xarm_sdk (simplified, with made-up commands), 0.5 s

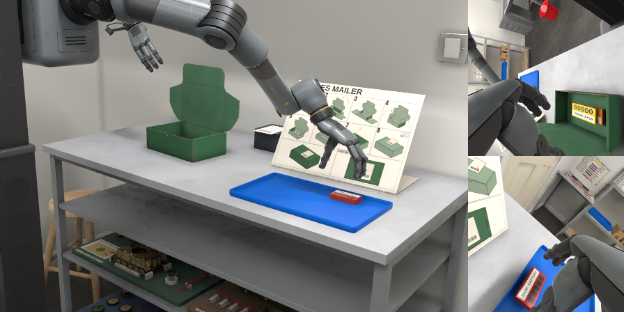R 524 -629 889, 0 1 -100, 11 -99 -1, 94, tips 17 -9 123, 29 101 125, 6 102 125, -18 102 121. L 539 143 1098, 51 -24 -82, 62 77 16, 63, tips 17 -7 123, 27 -86 125, 6 -86 125, -16 -86 121. Base. Camera -716 -1286 1307, 74 62 -28, 65 -76 2
right.set_servo_cartesian([523.8, -628.9, 888.6, -179.7, 0.1, 6.1])
right.set_gripper_position(829)
right.move_thumb(17.0, -8.5, 123.3)
right.move_index(28.6, 101.5, 125.0)
right.move_middle(5.6, 101.8, 124.6)
right.move_ring(-17.5, 102.1, 120.9)
left.set_servo_cartesian([538.5, 143.4, 1097.9, 168.9, 33.0, 135.1])
left.set_gripper_position(558)
left.move_thumb(16.9, -6.8, 123.5)
left.move_index(27.1, -86.2, 124.9)
left.move_middle(5.6, -86.4, 124.8)
left.move_ring(-16.1, -86.2, 120.7)
base.move(0.0, 0.0, 0.0)

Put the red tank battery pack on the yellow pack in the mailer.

right.set_servo_cartesian([522.8, -651.2, 881.1, -179.9, 0.1, 3.0])
right.move_thumb(17.1, -8.5, 123.4)
right.move_index(28.1, 101.9, 125.1)
right.move_middle(5.6, 102.1, 125.2)
right.move_ring(-17.6, 102.0, 120.8)
left.set_servo_cartesian([538.6, 143.5, 1097.9, 169.0, 33.0, 135.1])
left.set_gripper_position(554)
left.move_thumb(17.0, -6.9, 123.5)
left.move_index(26.9, -86.5, 124.8)
left.move_middle(5.6, -86.7, 124.8)
left.move_ring(-15.9, -86.2, 120.7)
